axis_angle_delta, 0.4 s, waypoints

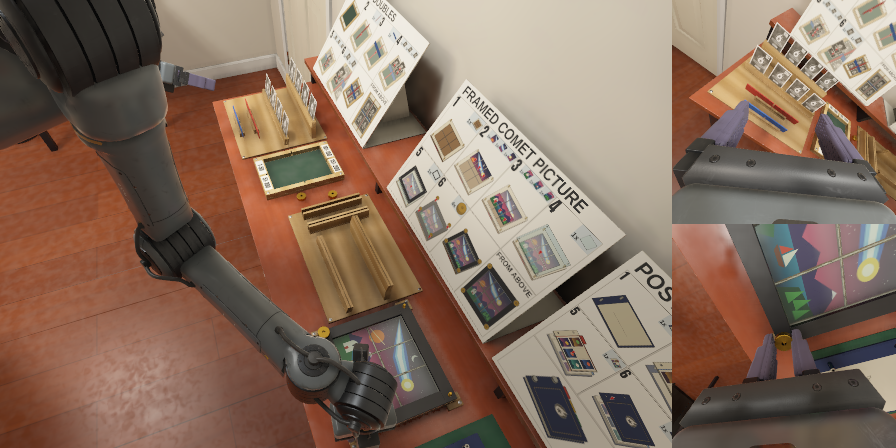R 84 -568 35, 0 0 -100, 83 -56 0, 24. L 394 326 172, 80 -26 -53, -8 -94 34, 94. Base. Camera -54 -654 807, 44 45 -78, 71 -71 -1

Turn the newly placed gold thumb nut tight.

right position: 0.0 0.1 0.0; rotation: 0.00 0.00 -1.00 16.9; gripper: 1.4
left position: 0.0 0.1 0.0
base: 0.0 0.0 0.0
